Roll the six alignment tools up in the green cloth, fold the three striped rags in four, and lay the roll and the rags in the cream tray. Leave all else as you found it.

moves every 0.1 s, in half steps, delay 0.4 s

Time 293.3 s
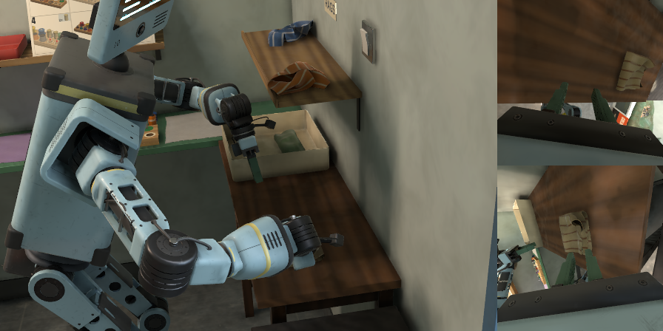C527 R510728584499567574519573435024e448675502 L491731668521593470513467407045e441692751

R489480491491502493500 L537518426512498503500
R491482491493502493500 L532518433514498504500
R491486491493502493500 L527520439513498506500
R491488493493502493504 L524522444511498505500
R491488493492504495500 L522524452512500503500
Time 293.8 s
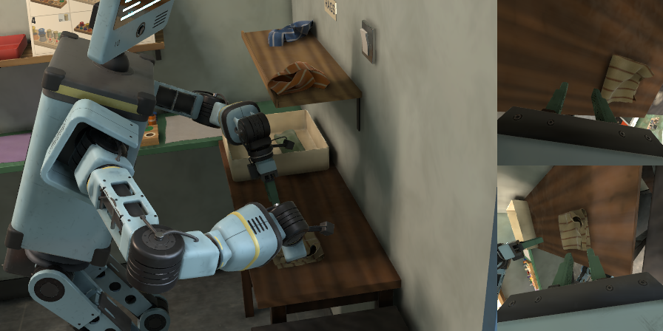C527 R507723581506573569523566428027e443670498 L501736645517597481517478404045e458694725

R491490495494504497500 L517524460514500504500
R492492497496502498500 L514518469512500503500
R496496496496500498500 L508512479508500503500
R498498498 L503508490
hold
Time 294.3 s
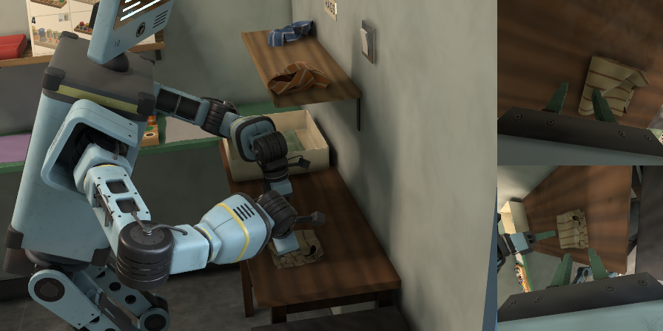C527 R504719579511577563524560423031e440666496 L507742631513599494519492402045e465692703

hold
hold
hold
L500512498
L498522496
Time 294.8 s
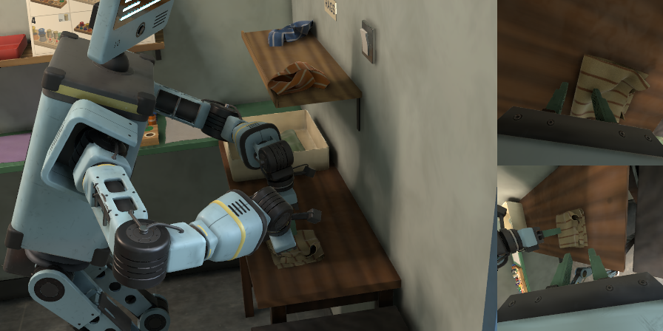C527 R503719578512577562524558422031e439665495 L508744628511599497519495402045e465691698

L496524496
L498520496
L498514498
L498510498
L500506500
hold
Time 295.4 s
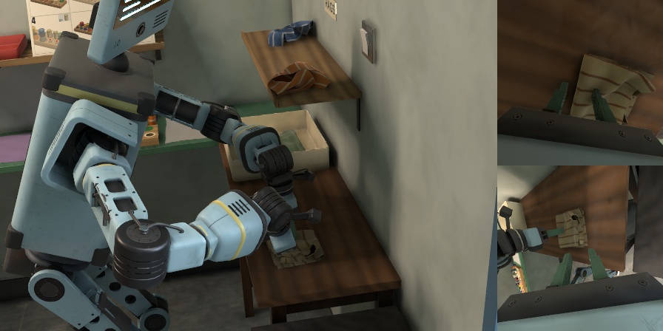C527 R503719578512577562524558422031e439665495 L508748627511599497519495402045e464693697

L500504500500498500497
hold
L500504498500500500495
L500504498
L500504498502500502495
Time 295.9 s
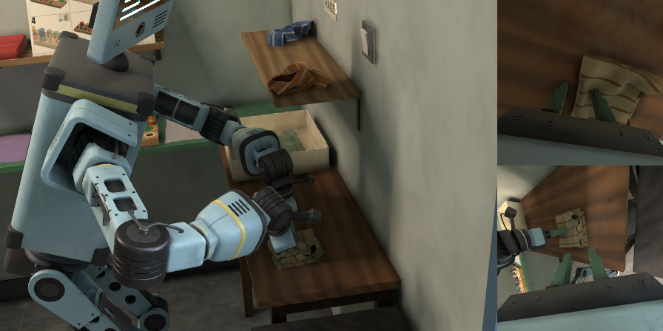C527 R503719579512577562524558422031e439665495 L508750627512599497519495402045e464694697

L500502496
L500502496504500500496
L500502496506500501500
L500502496506500501496
L501502494508498501500
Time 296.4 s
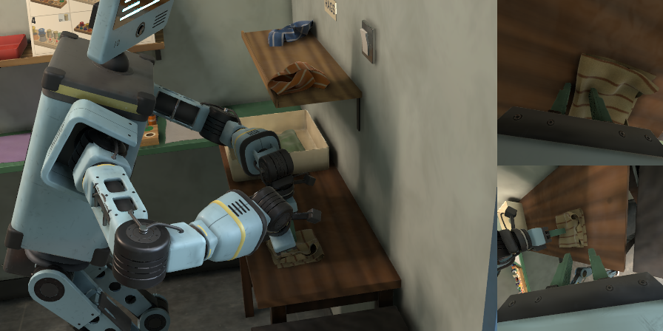C527 R503719579512577562524558422031e439665495 L508749626511599497519495402034e464693696

L500502496512498503496
L500502496516498504500
L500500496516498504495
L501500494514498504500
L502502496514500502493
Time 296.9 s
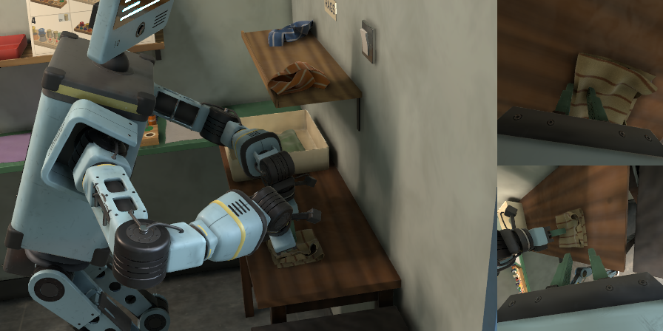C527 R503719579512577562524558422031e439665495 L508749625510599504520502402023e465692690

L503502494514500502500
L501500494514498504495
L501502494512498503500
L501502494510498501500
L501502494508500501500
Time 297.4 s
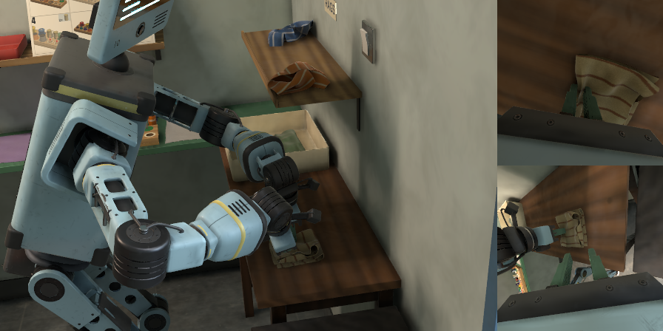C527 R503719579512577562524558422031e439665495 L509749624507598517521515403013e465688681

L500504496506500501500
L500504496
hold
hold
hold
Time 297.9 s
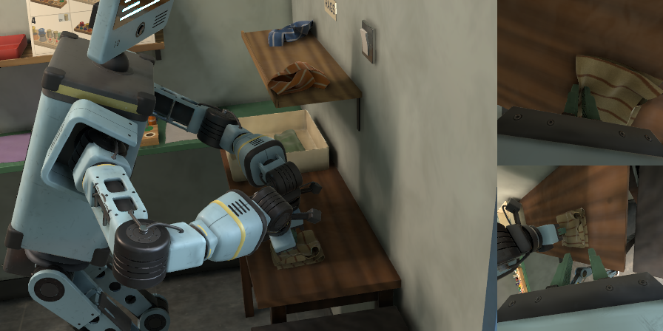C527 R503719579512577562524558422031e439665495 L509748622505597525521524405008e464685673

hold
L500500500498502500500
L500494500494502499500
L498486504488504497500
L495476508485504494500
L493468509483504494500
L493460511480502496500
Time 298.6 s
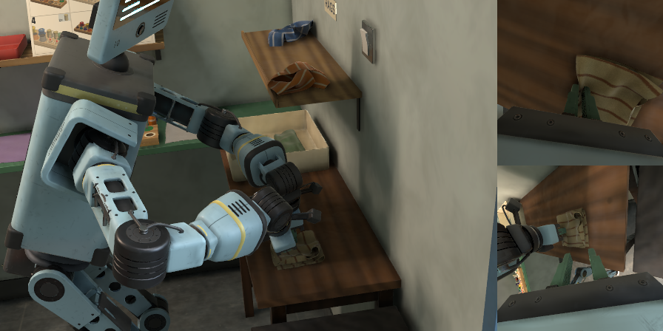C527 R503719578512577562524558422031e439666495 L509748622506597524521522405008e465686674

L492456515478502496500
L490454519477502493500
L488454521477502491500
L487452523477502491500
L487450527479502492500
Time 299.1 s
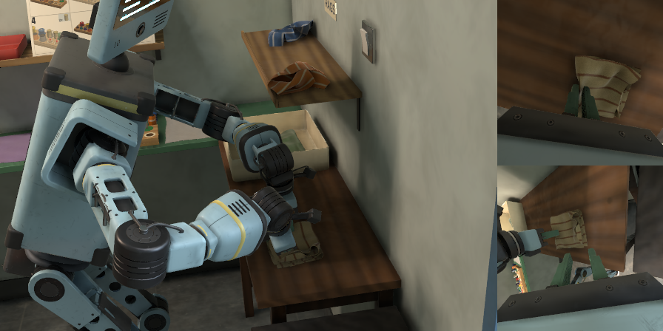C527 R503719578512577562524558423031e439665495 L507738625512599506519504402008e467687691

L486450531481502492500
L486456533481504492500
L486460537483504494500
L485466543485502494500
L485470545485502494500
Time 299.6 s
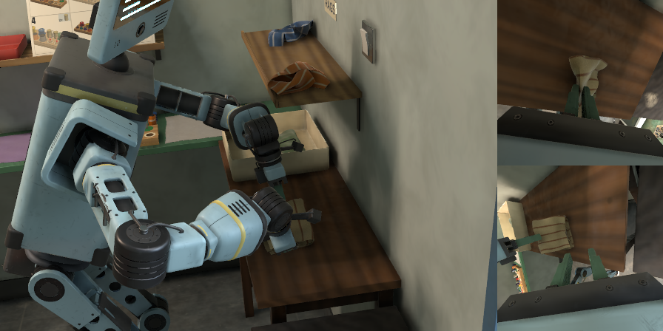C527 R503719578512577562524558423031e439665495 L504726631519597487516484403008e466688707

L488478539488502497500
L493486529492500499500
L496494516
hold
hold
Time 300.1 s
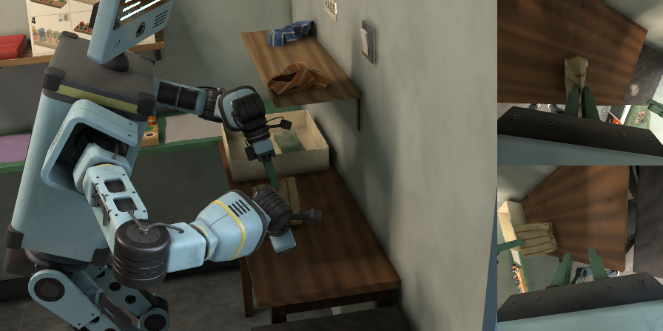C527 R503719579512577562524558423031e439665495 L500716643525592471512467406008e459689727

hold
hold
hold
hold
hold
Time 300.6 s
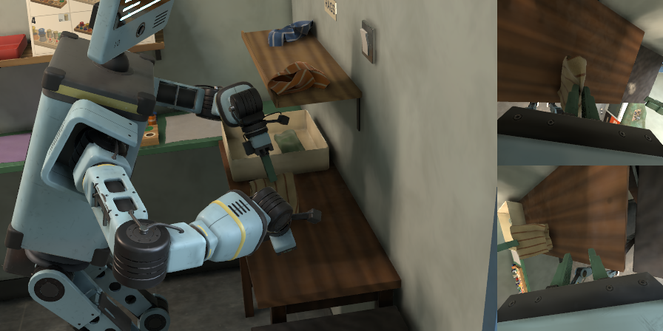C527 R503719578512577562524558422031e439665495 L499715645525592469513466407008e458690730

hold
hold
hold
hold
hold
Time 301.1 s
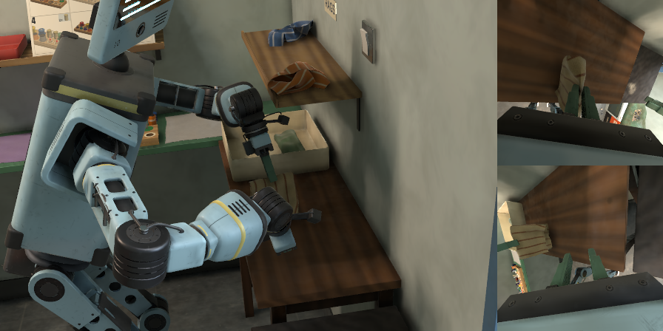C527 R503719579512577562524558422031e439665495 L499715645525592470513466407008e458690730

hold
hold
hold
hold
hold
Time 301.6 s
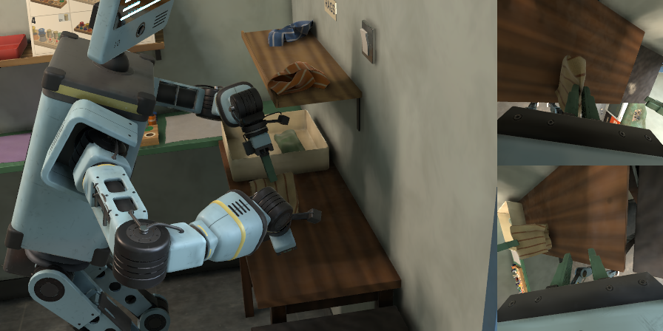C527 R503719579512577562524558422031e439665495 L499715645525592470513466407008e458690730

hold
hold
L496496520496502500500
L493492543490502499500
L490488571484500498500
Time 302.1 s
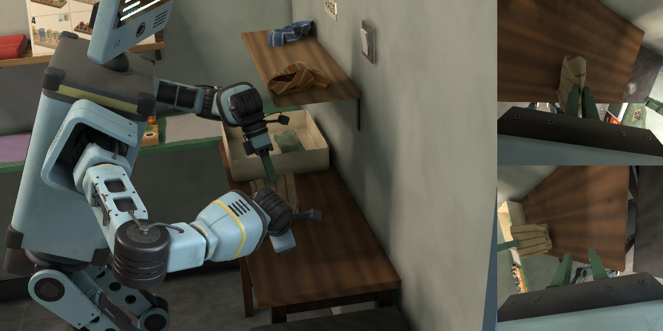C527 R503719579512577562524558422031e439665495 L499715645525592470513466407008e458690730

L486486589482500498500
L485484595484500496500
L485486593486500496500
L486490591490500499500
L487494593492500501500
